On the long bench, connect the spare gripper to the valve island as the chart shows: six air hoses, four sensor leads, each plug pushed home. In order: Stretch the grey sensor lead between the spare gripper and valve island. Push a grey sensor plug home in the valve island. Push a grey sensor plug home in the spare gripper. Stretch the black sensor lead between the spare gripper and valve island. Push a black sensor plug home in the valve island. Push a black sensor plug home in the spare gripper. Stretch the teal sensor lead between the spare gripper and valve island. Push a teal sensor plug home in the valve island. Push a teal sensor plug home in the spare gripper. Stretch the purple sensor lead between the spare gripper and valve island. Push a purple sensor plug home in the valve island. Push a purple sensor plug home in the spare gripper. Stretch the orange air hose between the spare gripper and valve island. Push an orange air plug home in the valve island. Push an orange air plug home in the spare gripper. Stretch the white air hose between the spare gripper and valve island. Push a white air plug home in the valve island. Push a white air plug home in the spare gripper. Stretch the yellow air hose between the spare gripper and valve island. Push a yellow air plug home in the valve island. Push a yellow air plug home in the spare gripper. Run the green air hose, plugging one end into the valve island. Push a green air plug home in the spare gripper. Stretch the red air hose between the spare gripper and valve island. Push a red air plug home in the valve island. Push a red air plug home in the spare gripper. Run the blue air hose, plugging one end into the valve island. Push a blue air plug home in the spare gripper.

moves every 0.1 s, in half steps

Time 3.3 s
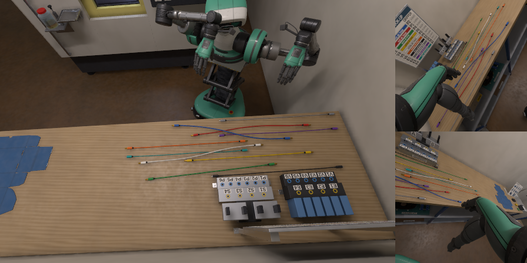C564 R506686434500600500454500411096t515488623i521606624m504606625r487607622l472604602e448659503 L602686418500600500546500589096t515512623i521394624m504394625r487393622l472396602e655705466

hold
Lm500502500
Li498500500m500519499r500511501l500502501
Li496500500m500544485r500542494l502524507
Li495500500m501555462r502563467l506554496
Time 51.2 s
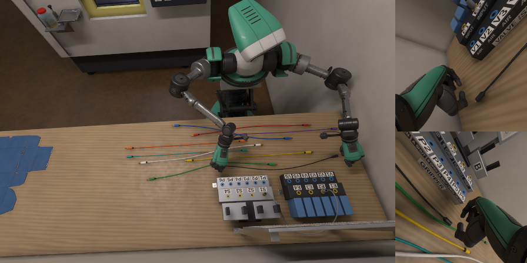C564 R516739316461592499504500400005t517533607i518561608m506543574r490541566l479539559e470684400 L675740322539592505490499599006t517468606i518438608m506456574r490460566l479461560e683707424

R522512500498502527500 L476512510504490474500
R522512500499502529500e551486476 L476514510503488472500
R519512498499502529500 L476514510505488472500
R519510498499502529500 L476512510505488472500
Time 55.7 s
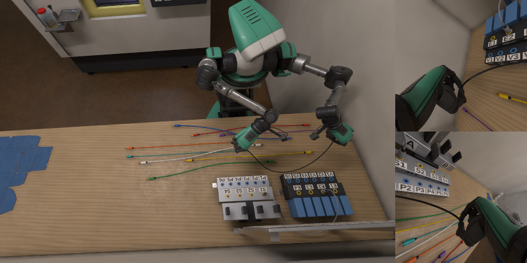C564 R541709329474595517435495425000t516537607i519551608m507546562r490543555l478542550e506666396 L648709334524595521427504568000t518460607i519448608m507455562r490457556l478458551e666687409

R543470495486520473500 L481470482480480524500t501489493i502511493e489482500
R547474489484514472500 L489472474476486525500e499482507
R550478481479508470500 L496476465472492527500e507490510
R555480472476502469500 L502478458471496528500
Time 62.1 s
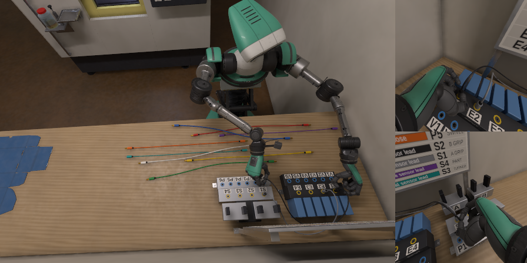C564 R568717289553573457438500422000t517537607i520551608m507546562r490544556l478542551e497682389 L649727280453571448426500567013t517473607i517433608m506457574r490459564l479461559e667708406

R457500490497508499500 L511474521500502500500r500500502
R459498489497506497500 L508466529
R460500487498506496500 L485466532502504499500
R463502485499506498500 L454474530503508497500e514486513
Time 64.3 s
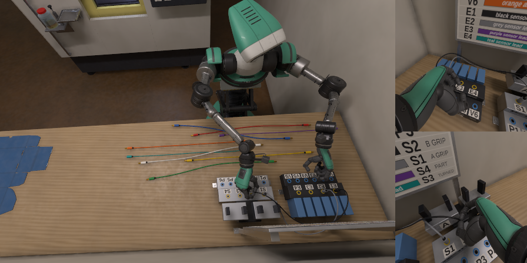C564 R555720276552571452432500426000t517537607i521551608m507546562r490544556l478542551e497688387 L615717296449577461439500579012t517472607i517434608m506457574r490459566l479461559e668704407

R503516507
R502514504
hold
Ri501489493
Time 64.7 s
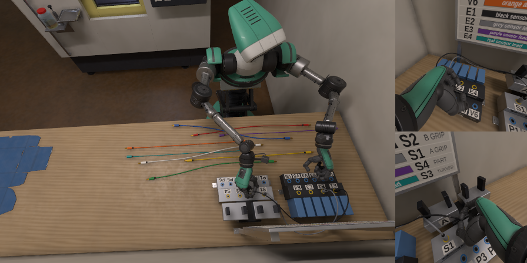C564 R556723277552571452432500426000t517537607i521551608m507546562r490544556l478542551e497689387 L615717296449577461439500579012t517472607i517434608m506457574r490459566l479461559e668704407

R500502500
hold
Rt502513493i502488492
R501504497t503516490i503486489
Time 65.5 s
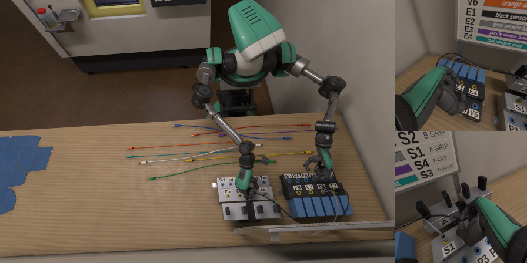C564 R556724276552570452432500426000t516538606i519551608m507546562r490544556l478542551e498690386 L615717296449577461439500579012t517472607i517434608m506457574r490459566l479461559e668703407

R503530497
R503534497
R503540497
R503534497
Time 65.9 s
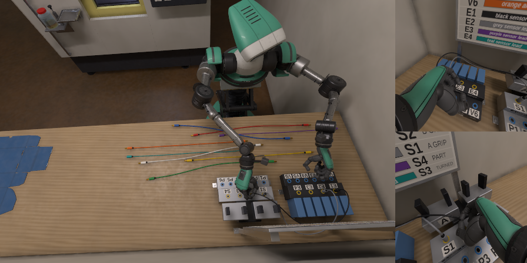C564 R556726276552570451432500427000t517538606i519551607m507546562r490544556l478542551e499691386 L615717297449577461439500579012t517472607i517434608m506457574r490459566l479461559e668704407

hold
R502534495
hold
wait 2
R500520496 L505502511503502497500t500496500i500504500
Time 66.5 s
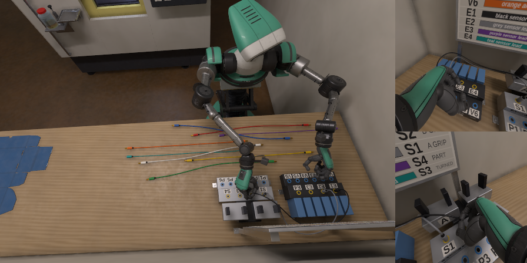C564 R556726276552570451432500427000t517538605i519551607m507546562r490544556l478542551e499691386 L615717297449577461439500579012t517472607i517434608m506457574r490459566l479461559e668704407

R499506498t504522487i504481486r500499500 L507504527504504494500e522492521
R499504498t503516491i503488491m500499503r500499502l501499501 L509504537504506494500t500499499i500501499
Rt502502499i500502498r500498506l501498505 L508504538504506494500t501497498i501504498m500500499r500500499l500500499
Rt501492500i498513500m500499510 L509506537506506493500t500501500i500501500m500499500r500500501l501500500
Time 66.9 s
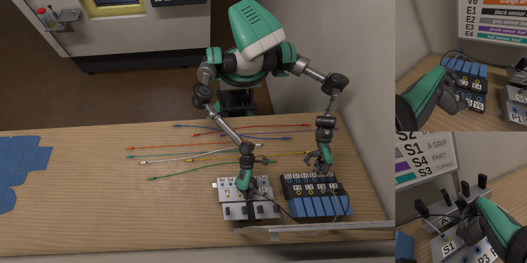C564 R556725276552571452432500427000t516538606i519552607m507545565r490542558l478541553e498690386 L617718304451579464442501581007t518469606i518437607m506457574r490459566l478461559e673703411

R499506498t501489502i498514501m500499505 L509506537505506491500t500499500i500502500r500501500
Rt500488503i498513502r500500502l500500502 L510506535505508491500t500494498i501506498m500500498r500500498l500500498
R498496501t500495500i499505500m499500502r500500502 L510506535505508491500t500499500i500501500m500500501r499500500l500500501
R489482511t500500499i500501500m499500504l500500502 L510508533505508491500i500499501m500500501r500500501l500500501
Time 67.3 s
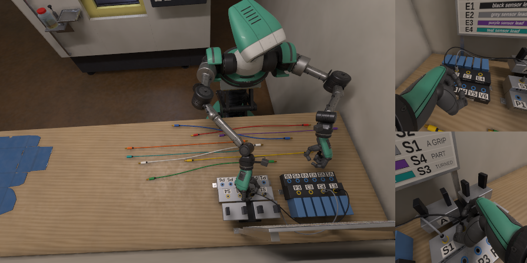C564 R556726275552571452432500427014t518526607i517567608m506544570r490542563l478540557e498691386 L620719311455583469446502584001t518465605i519442606m506457573r490460564l479461558e677703416

R480470524t500504499i501497500r500499503l501499503 L510510533505506491500
R468464542502496504500t500505500i501495500m500500502 L510510528505506491500
R463468561505492511500t500502499i500498499 L510512528505508491500
R457478583508488518500t501507497i501493496m500500498r500500499l500500499 L511512526505508491500
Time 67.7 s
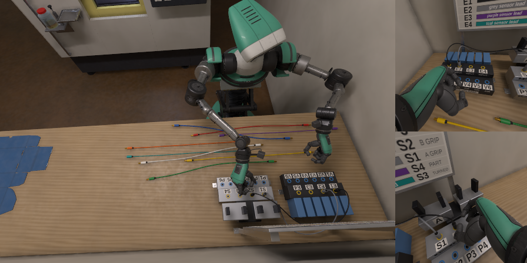C564 R550720283551573454433499425008t518531606i518563608m506543574r490541566l479539560e488686390 L622722317458587473450503587005t518468606i518439608m506456574r490460566l479461560e680703419

R456488601510484524500t500501500i500498500m500500501r500500501l499500500 L510514524507508491500t500502501i500498500
R453496609512482528500t500502499i501495499m500500499r500500499l500500499e421468553 L511514521507508491500
R453500609513480529500t499497502i499501502m500500501r500500501l500500501 L511516521506508489500t500502500e511498515
R456502601513478531500t500502499i500497499r499500500l501500500 L510518519506508489500i499499500e507492512
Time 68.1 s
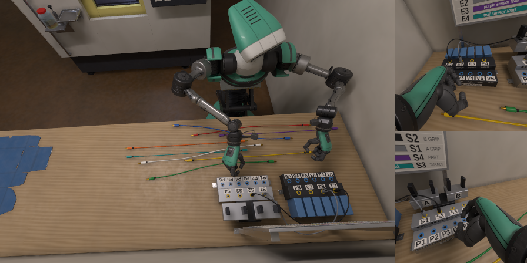C564 R541719305541584464443492418003t518533605i519559607m506543573r490541565l478539559e472680401 L624725322463591479455503589008t518469607i518437608m506456574r490460566l479461560e682703422

R457506588514478533500t500499501i499502501m500500501r500500501 L512518517506508489500e507496512
R458510570516478537500 L513518514506510489500
R461518556518478538500 L513522514506510489500
R461518536518476538500 L513522510506510489500
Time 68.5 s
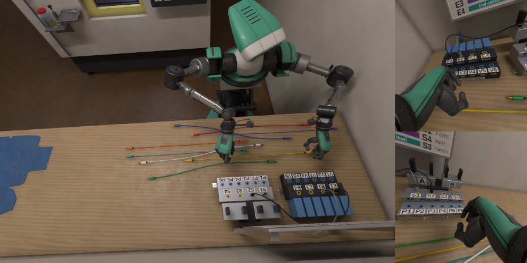C564 R532721320524594477458488410005t518533606i518561607m506543574r490541566l479539559e464678408 L627729326470594484461503592009t518470606i518436608m506456574r490460566l479461560e683703424

R462522523517474540500 L513524510506510489500
R463524509518472542500 L512524508506510489500
R466526502518472542500 L512524508506510489500
R466530497518474542500 L513526505507510486500
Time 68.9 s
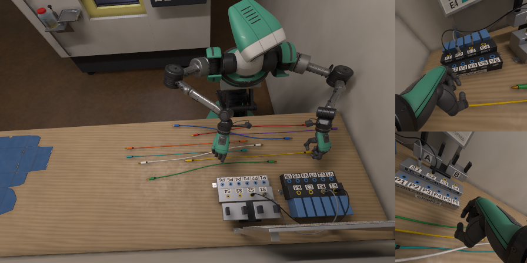C564 R523726324498600491479491403005t518532606i518561607m506543574r490541566l479539559e464677409 L630734327477597490468502595009t518470606i518436608m506456574r490460566l479461560e684704425

R464532498516474543500 L514528503507510486500
R466530497516474543500 L513528501505510487500
R467528499515476539500 L512526502506508489500
R480516498508484525500 L507516501503506492500
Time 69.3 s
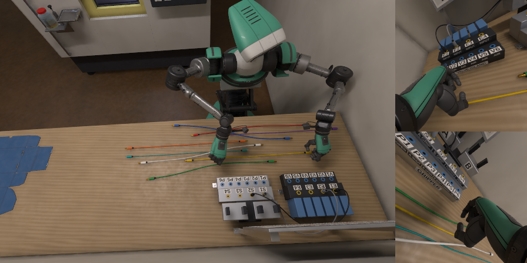C564 R515733323470595499499499400005t518532606i518561608m506543574r490541566l479539559e467677406 L633739328485599496475500597009t518470606i518436608m506456574r490460566l479461560e683705425

R491506499 L502506499
R498500501501498502500
L500500500
hold
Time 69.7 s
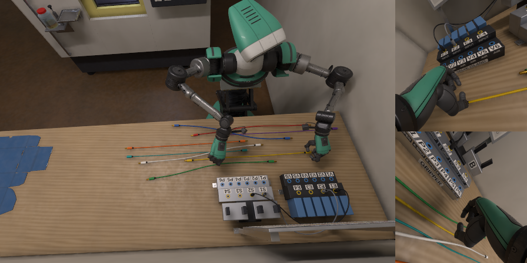C564 R514733323466594499503500400005t518532606i518561608m506543574r490541566l479539559e467677406 L633740328487599496476500597009t518470606i518436608m506456574r490460566l479461560e683705424

hold
B499497500
B497492500
B495486500
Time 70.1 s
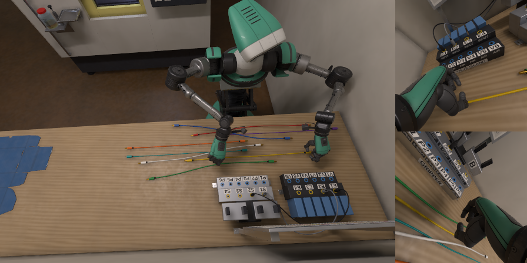C564 R513733323466594499502500400005t518532606i518561608m506543574r490541566l479539559e466677406 L633741328486599497476500597009t518470606i518436608m506456574r490460566l479461560e682705425

B494480499
B492474499
L498498501 B490468499
B488463500
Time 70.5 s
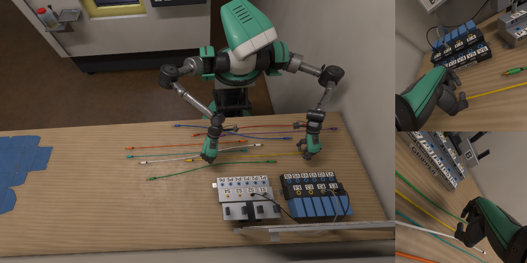C564 R502733326466594500502500400005t518532606i518561608m506543574r490541566l479539559e455677409 L622741331486599497476500597009t518470606i518436608m506456574r490460566l479461560e672705427

B486459499
B484454499
B483450499
B483447499
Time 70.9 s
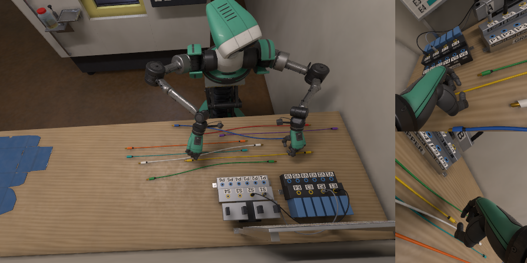C564 R483733332466594500502500400005t518532606i518561608m506543574r490541566l479539559e436677415 L603740336486599496476500597009t518470606i518436608m506456574r490460566l479461560e653705432

B482444498
B481441499
B480440499
B479439498
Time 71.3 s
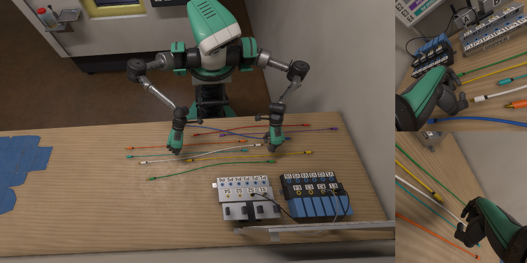C564 R458733338466594500502500400005t518532606i518561608m506543574r490541566l479539559e412677421 L578740342486599497477500597009t518470606i518436608m506456574r490460566l479461560e629705438

B479439498
B480439499
B481440499
B481441499
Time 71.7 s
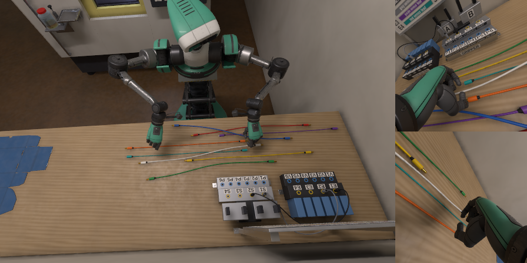C564 R432733346466594500501500400005t518532606i518561608m506543574r490541566l479539559e387677429 L552740349486599497477500597009t518470606i518436608m506456574r490460566l479461560e603705445

B481444499
B482446499
B483449499
B484453499
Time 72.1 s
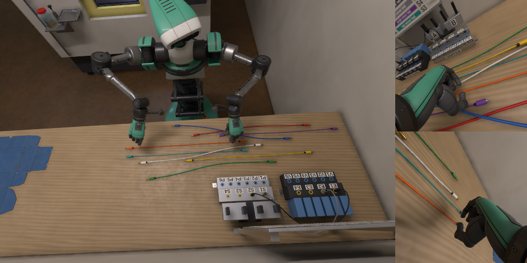C564 R409733352466594500501500400005t518532606i518561608m506543574r490541566l479539559e364677436 L529740355486599497477500597009t518470606i518436608m506456574r490460566l479461560e581705451

B486458499
B488462499
B489467499
B491473499
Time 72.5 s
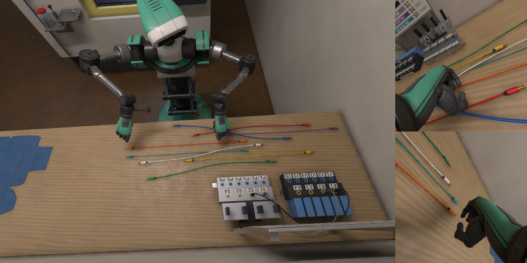C564 R393733357466594500501500400005t518532606i518561608m506543574r490541566l479539559e348677441 L513740360487599497478500597009t518470606i518436608m506456574r490460566l479461560e564705455

B493479499
B495485500
B497491500
hold
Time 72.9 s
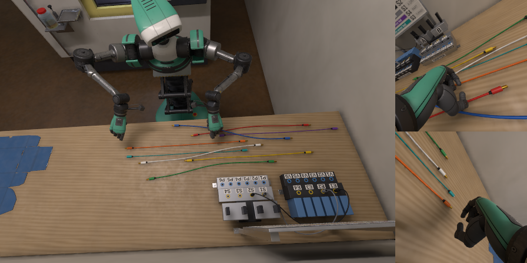C564 R386733359466594500501500400005t518532606i518561608m506543574r490541566l479539559e341677443 L506740362487599497478500598009t518470606i518436608m506456574r490460566l479461560e558705457

hold
hold
hold
hold
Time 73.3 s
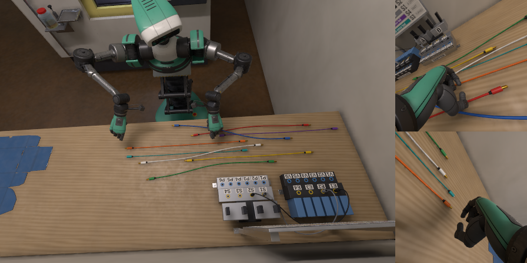C564 R386733359466594500500500400005t518532606i518561608m506543574r490541566l479539559e341677443 L506740362486599497478500598009t518470606i518436608m506456574r490460566l479461560e557705457

hold
hold
R507506465 L506506467
R511512430 L511512434
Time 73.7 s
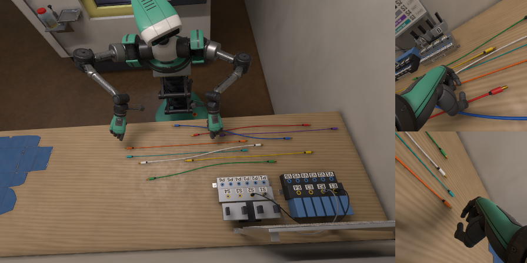C564 R386733357466594500500500400005t518532606i518561608m506543574r490541566l479539559e342677442 L506741360486599497478500598009t518470606i518436608m506456574r490460566l479461560e557705456

R514518411 L513516414500498500500
R514520409500498500500 L515516413
R513516412 L514514416
R513514418 L514512425
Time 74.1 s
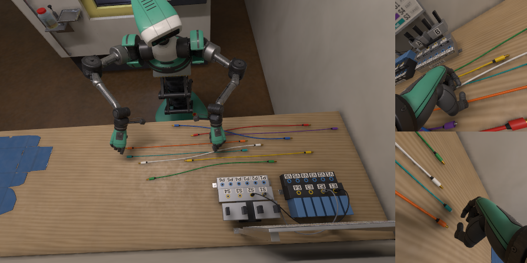C564 R389737339466594501501501400005t518532606i518561608m506543574r490541566l479539559e354681431 L509744342486599497477499597009t518470606i518436608m506456574r490460566l479461560e548707445

R509508449 L509508450e467496468
R504504479
hold
hold
